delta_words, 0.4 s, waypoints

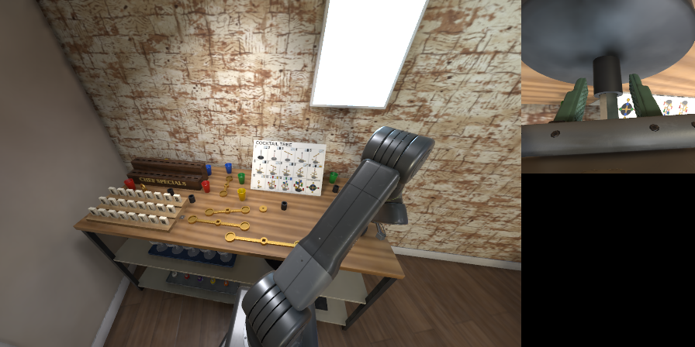R 428 655 571, -25 73 64, -93 0 -36, 48. Base. Head 9 36. Camera 1487, 0 58 81, 100 0 0

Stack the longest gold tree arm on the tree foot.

R right 7 up 71 near 51 tipnear 1 cw 7 tipright 1 close 14 B500500500
